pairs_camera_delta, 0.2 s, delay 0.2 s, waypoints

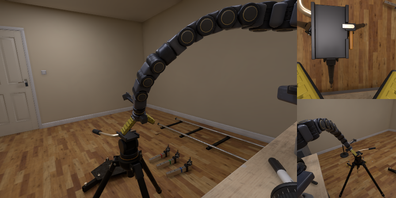R -41 117 609, -7 79 61, 86 -26 44, 88. Camera 1121, -5 -98 -18

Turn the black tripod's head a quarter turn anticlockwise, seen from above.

position x=-8 y=+10 z=-16 rotation rx=+0.2 ry=-4.2 rz=-1.4 grip=-1
